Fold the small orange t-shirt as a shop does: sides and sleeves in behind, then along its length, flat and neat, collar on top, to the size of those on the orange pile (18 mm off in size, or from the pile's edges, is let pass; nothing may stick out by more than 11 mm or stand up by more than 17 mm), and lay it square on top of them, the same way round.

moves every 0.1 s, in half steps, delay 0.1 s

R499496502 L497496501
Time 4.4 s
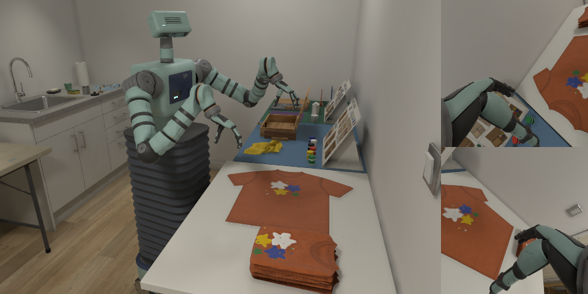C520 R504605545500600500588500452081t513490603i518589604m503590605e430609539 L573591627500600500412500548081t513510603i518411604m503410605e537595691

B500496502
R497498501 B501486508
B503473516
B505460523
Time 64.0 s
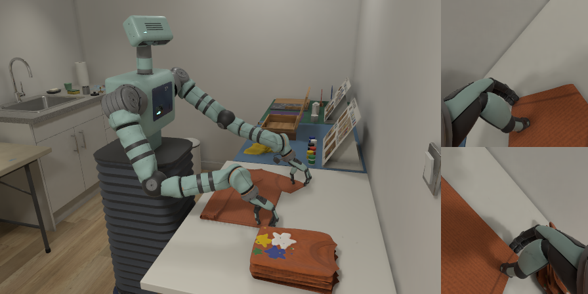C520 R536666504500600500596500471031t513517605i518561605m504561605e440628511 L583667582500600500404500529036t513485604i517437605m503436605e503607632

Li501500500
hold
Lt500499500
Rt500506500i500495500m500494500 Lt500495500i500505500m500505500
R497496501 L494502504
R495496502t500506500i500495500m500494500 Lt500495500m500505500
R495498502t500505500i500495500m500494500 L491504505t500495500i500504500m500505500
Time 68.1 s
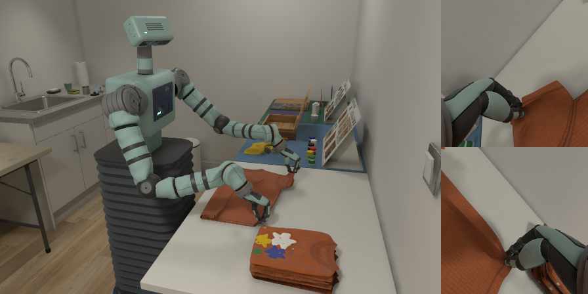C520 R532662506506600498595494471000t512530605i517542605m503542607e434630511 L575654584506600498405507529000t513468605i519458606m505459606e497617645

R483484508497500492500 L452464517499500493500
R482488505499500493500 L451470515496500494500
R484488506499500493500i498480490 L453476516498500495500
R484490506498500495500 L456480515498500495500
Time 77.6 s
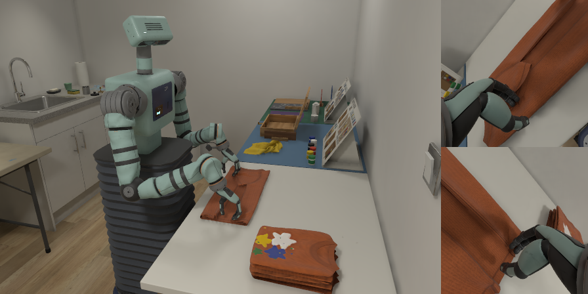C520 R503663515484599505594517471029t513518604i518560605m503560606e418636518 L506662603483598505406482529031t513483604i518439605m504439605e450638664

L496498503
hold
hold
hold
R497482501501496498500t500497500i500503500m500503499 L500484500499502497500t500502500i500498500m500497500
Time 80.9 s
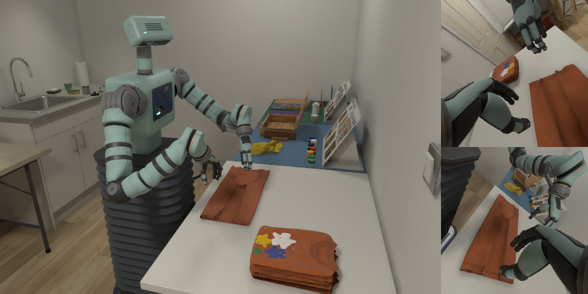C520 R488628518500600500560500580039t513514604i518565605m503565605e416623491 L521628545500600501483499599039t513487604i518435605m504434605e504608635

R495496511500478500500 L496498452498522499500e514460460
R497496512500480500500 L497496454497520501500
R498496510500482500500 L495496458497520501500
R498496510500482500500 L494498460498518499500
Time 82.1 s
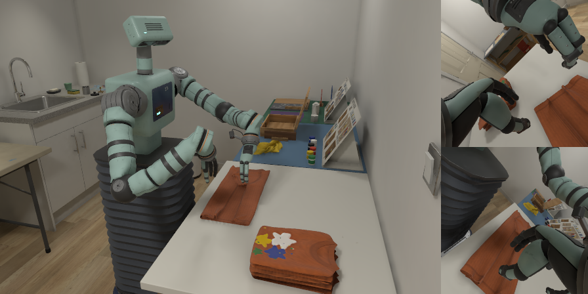C520 R488628522500600500530500595039t513514604i518565605m503565605e421619488 L519628521500600500519500598039t513487604i518435605m504434605e503592612

hold
hold
hold
hold
R498502504e498490486 L500502504
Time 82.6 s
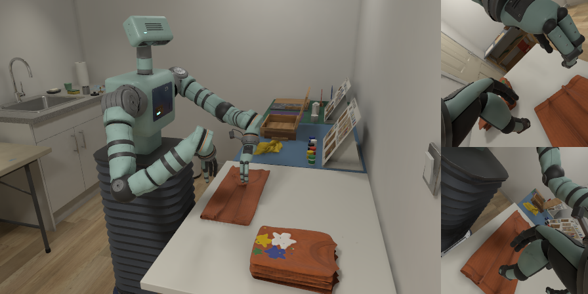C520 R487628522500600500530500595039t513514604i518565605m503565605e421619488 L519629521500600500518500598039t513487604i518435605m504434605e503592612

R498514504e490470451 L500516504e501520498
R499532502e487462430 L498532504e504540497
R500546500502500501500e491468434 L497544501e505552498
R500548500e496476447 L499548502e507554499
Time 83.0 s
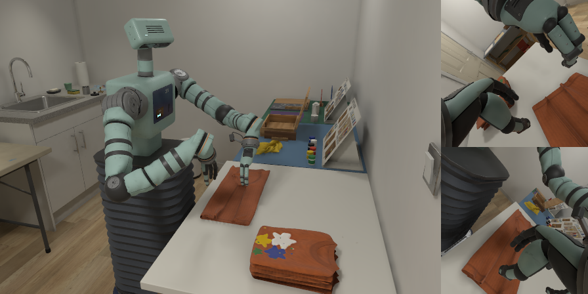C520 R487632522500600500530500595039t513514604i518565605m503566605e419614479 L519633522500600500518500598039t513487604i518435605m504434605e503597613

R499542502e499486460 L501542503500500500500e509550500
R498534504e504494469 L500536504e513546500
R498532504e506494472 L498534504e515546501
R498532504e506492472 L496530503e515544501
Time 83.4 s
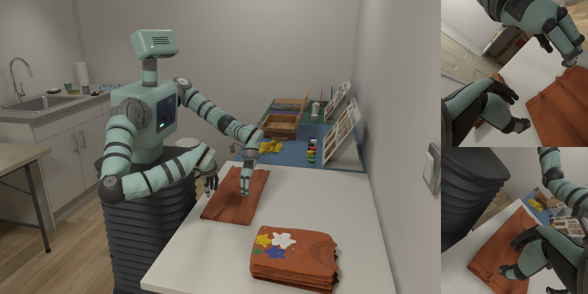C520 R488643522499600500530500595039t513514604i518565605m503566605e419611469 L520644522500600500518500598039t513487604i518435605m504434605e506609613

R497520501e508486473 L496518503e520538500
Re508478479 L498502504e515518501
L498494504
R498494504499500497500
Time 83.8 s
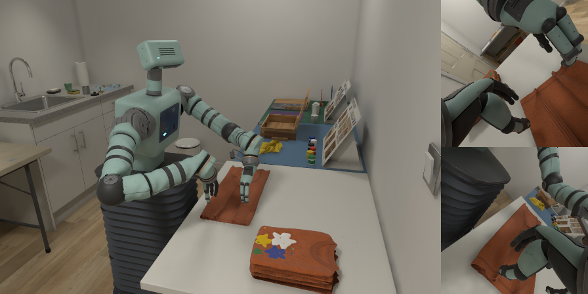C520 R488648522499600501530500595039t513514604i518565605m503566605e420607464 L520649522500600500518500598039t513487604i518435605m504434605e510617614

hold
hold
R498506504 L498504495500502500500
R499512506499498502500 L496510489500504500500
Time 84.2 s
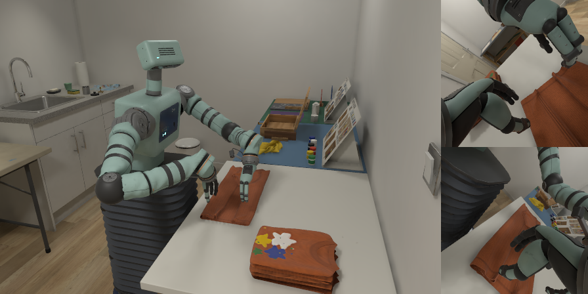C520 R487648522500600500530500595039t513514604i518565605m503566605e420607464 L519648522500600500518500598039t513487604i518435605m504434605e509617614

R499514506 L493512488500506500500
R497516507 L493512488498506499500
R496518509 L491516487498506499500e492492483
R497520507500498500500 L491520487500506500500e497484483
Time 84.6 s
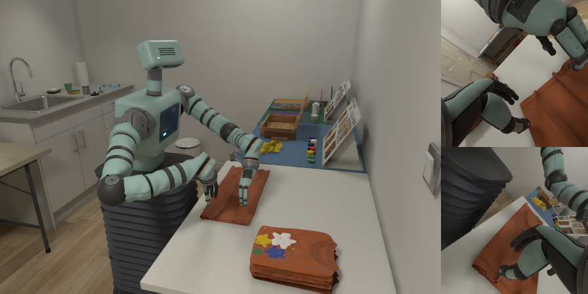C520 R487651523499600500530500596039t513514604i518565605m503566605e420609464 L519651518500600500522500597039t513487604i518435605m504434605e507616611

R497524507 L492520489500508500500e497484483
R497526505 L495522491500508500500e496486485
R498524504 L495524496e495492487
R498522504 L496524498498502499500e493498490
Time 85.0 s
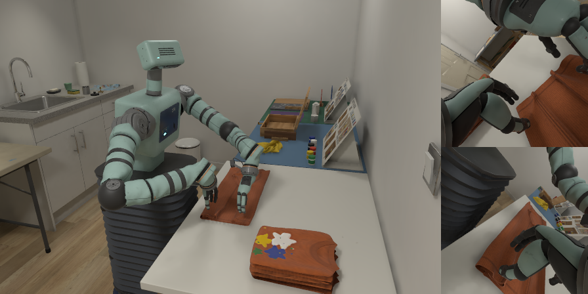C520 R487657524499600500529500596039t513514604i518565605m503566605e420613466 L517657515500600500528500596039t513487604i518435605m504434605e507613607

R498520504 L496520500e493500492
R497518505 L497518501e494500493
R498514504 L498518504e498500495
R499510502 L496514503e498500495
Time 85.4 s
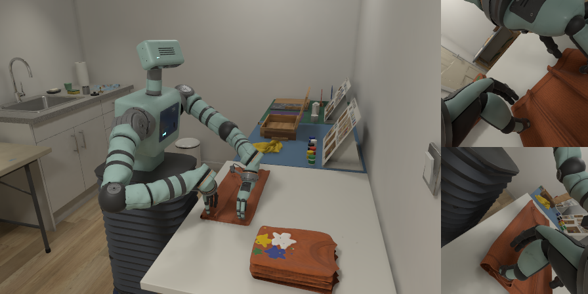C520 R487662524499600500529500596039t513514604i518565605m503566605e419616467 L517662514500600500529500596039t513487604i518435605m504434605e506613606

R499504502 L499506502
hold
hold
hold
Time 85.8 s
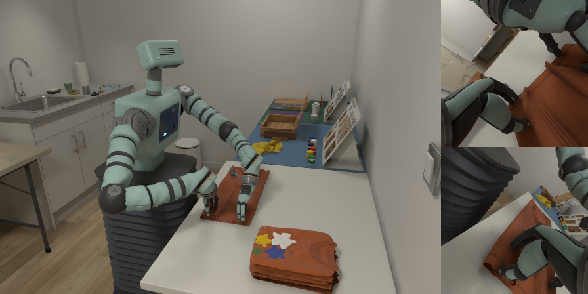C520 R487664524499600500529500596039t513514604i518565605m503566605e419617468 L517664514500600500529500596039t513487604i518435605m504434605e506613606

hold
R499498502
R498498504
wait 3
R499498502 L496498503
R499500502 L496500503
L498502504
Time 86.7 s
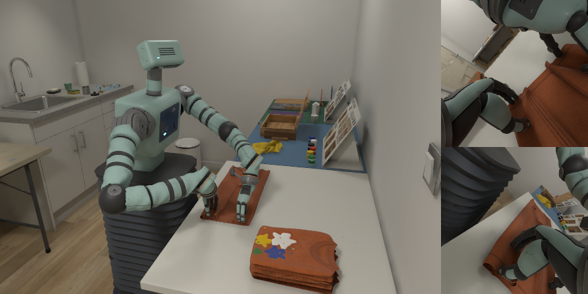C520 R487664524499600500529500596039t513514604i518565605m503566605e419618468 L517665514500600500529500596039t513487604i518435605m504434605e506613606

L498502504
R498500504 L498502504
L498504504
R499498502
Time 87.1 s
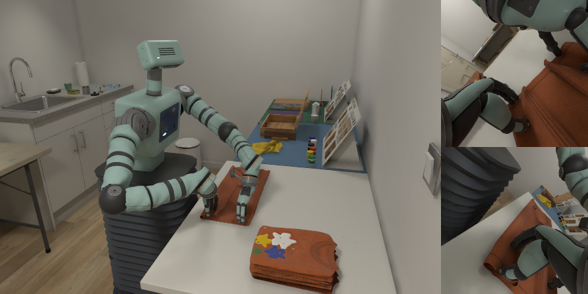C520 R487665525499600500529500596039t513514604i518565605m503566605e419618468 L517666514500600500529500596040t513487604i518434605m504434605e505614606

R499498502 L498502504
R499500502
L498502504
hold
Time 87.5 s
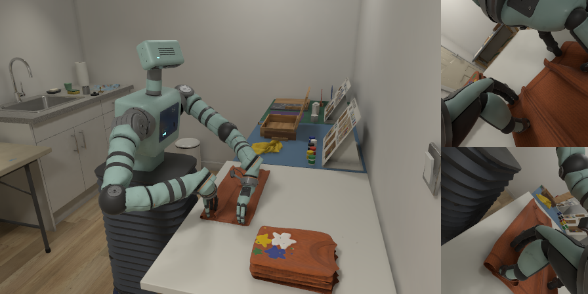C520 R487665524499600500529500596039t513514604i518565605m503566605e419618468 L517666514500600499529501596040t513487604i518435605m503434605e505614606

R499500502
hold
R499500502
hold
hold
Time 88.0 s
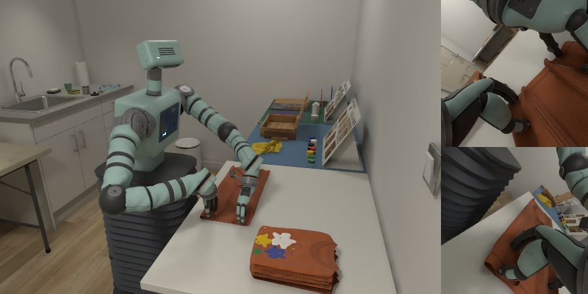C520 R487666525499600500529500596039t513513604i518565605m503566605e419618468 L517666514500600499529501596040t513487604i518435605m503434605e505614606

hold
R499500502 L498504504i501500500
Rt500499501
L498502504m500500501
R499500502
R499502502
L498504504
Ri499501501
Rt500500499 Lt501500501
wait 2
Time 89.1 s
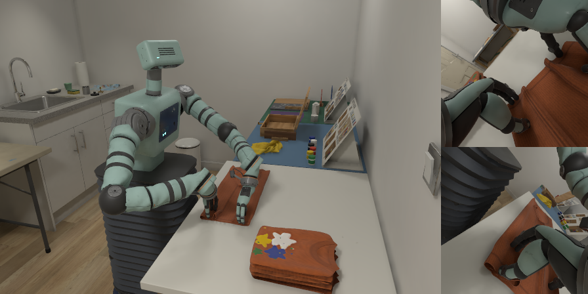C520 R487666525499600500529500596040t513513605i517565606m503565605e419619468 L517666514500600499529501596040t512487604i518435605m503435605e505614606

Rm501500500 Lt501500500
Rt500505501i500494500m500495500 L500504504t500494500i500505500m500505500
R500500504 L501504507
R501502507t500505500i501493499m500495500 L500504509i500505500m500505500
R502502510t500506500i501492500m500495500 L500502509t500493499i500505500m500505500
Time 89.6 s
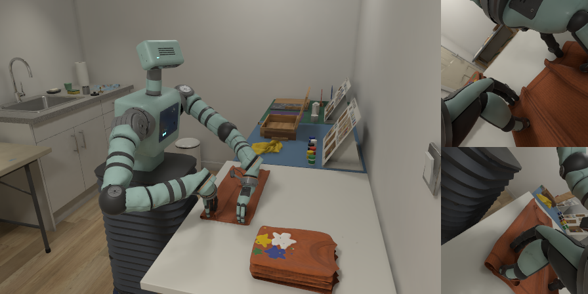C520 R487666525500600500529500596035t513515605i517562606m503562605e419619468 L517666515500600499529501596034t512485605i518438605m504438605e505614606

R502502510i500493500m500495500 L501504507t501493499i500505500m500505500
R503502508t500506500i500494500m500495500 L501504507t501493500i500505500m500505500
R501502507t500506499i500493499m500495500 L502504510i500505500m500505500
R500502509t500507499i500493499m500495500 Lt500495500i500505500m500505500
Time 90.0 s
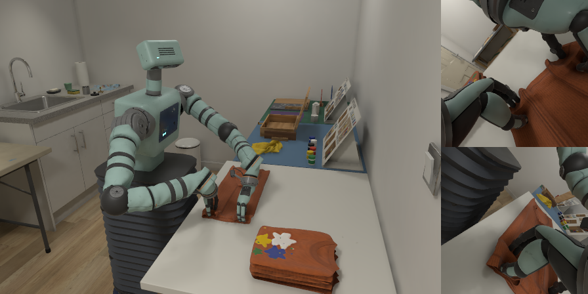C520 R487666526499600500529500596025t512518605i518555606m503556605e420619469 L517666516500600499529501596024t512479605i518442605m504443605e506614607

R502502510i500494500m500495500 L503504508t500494500i500506500m500505500
R502502510t501505500i500495500m500495500 L503504508t500494500i500506500m500505500
R502502510t501505500i500494500m500495500 L500504509t500493500i500506500m500505500
R502504510t500506500i500494500m500495500 L500504509t500493499i500507499m500505500
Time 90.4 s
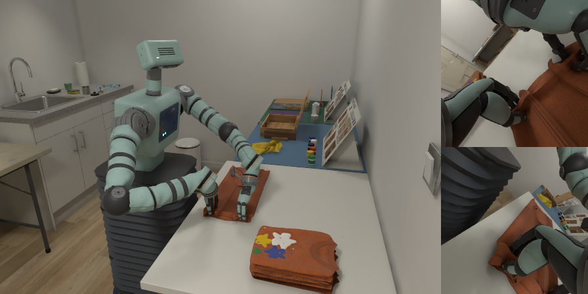C520 R488666528499600500529500596014t512522605i518548606m503550605e421620469 L517666517500600499529501596014t513474605i518448606m504449605e506615608

R501502507t500502500i500494499m500495500 L501504507t500492499i500508499m500505500
Ri500493498m500495500 L502504505t501492499i500503499m500506500
Rm500494500 Lt501497499m500506499
Rm500494499 Lm500507499
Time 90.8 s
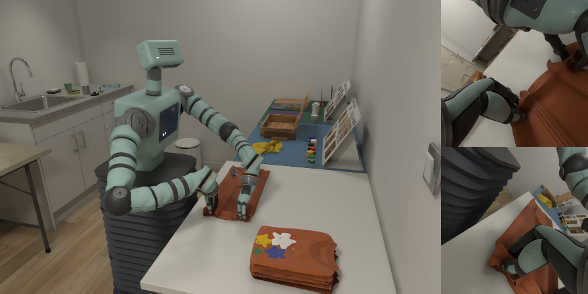C520 R488666529499600500529500596010t512521605i518542606m503545606e422620469 L517666517500600499529501596006t512471606i518451606m504453606e507615609

R499504502t501511498i499497499m500497499 Lt501485495i499510497m500505497
Rt502522494i498490496m501495497 Lt503474490i498517494m501507496
Rt504533487i497483491m501491494 Lt504466484i498521491m501510494
R499502502t504534485i497481489m501489493 L500504504
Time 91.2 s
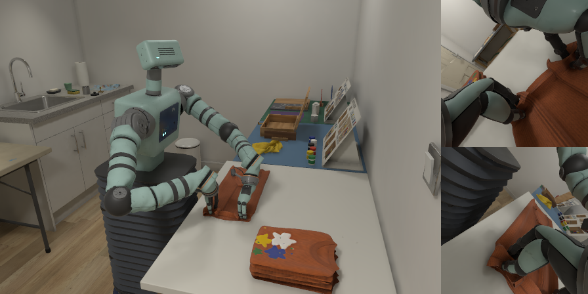C520 R488666529500600500529500596005t512523605i518540605m503542606e422621469 L518666517500600499529501596003t513470605i517454605m503455606e507615609

Rm500489494 Li500518490
hold
hold
R499500502 L498502504
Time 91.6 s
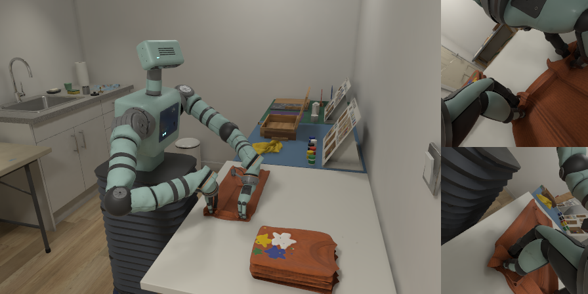C520 R488666529500600500529500596003t512525605i518539605m505541606e422621469 L518666517500600499529501596001t513469605i518455605m505455606e507615609

R499490502 L498492504
R499478502 L500480504
R500468504 L499468506502500501500
R498462508 L500462509
